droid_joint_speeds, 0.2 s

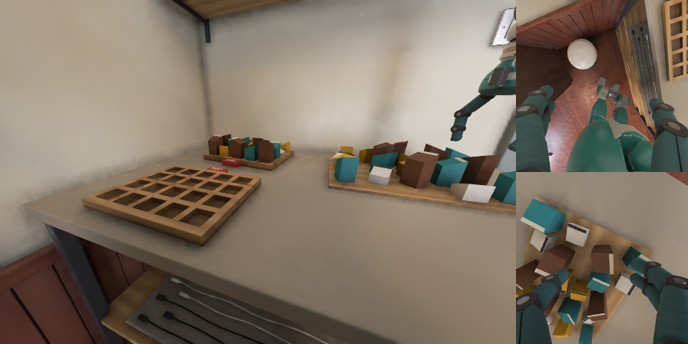R joints 107 128 -100 93 -73 79 4, 302 -648 918, 0 0 -100, -94 33 0, 85, tips 0 -55 146, 12 47 147, -12 47 147. L joints 125 91 -58 135 -51 101 11, 300 220 1073, 1 0 -100, 38 -93 0, 126, tips 0 75 145, 12 -74 147, -12 -74 147. Torso joints 407. Base. Head -26 20. Camera 183 -41 976, 85 -41 -34, -44 -90 0

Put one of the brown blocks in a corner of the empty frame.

[-0.01, 0.03, -0.01, 0.03, -0.01, -0.06, -0.06, 0.47, 0.000, 0.028, 0.000, 0.000, -0.040, -0.001, 0.000, -0.039, -0.001, 0.00, 0.00, 0.00, 0.00, 0.00, 0.00, 0.00, 0.00, 0.000, 0.000, 0.000, 0.000, 0.000, 0.000, 0.000, 0.000, 0.000, 0.000, 0.000, 0.000, 0.00, 0.00, 0.00]
